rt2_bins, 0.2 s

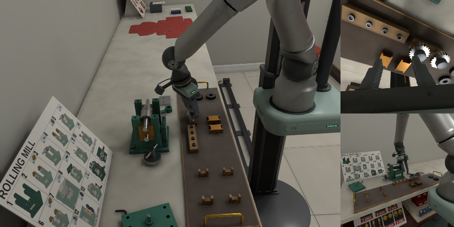R 75 -387 131, -14 25 -96, -87 -50 0, 50. Base. Camera 973 -439 718, -83 -3 -56, 1 100 -7

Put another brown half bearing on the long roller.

0 126 153 102 141 135 75 140 128 128 128
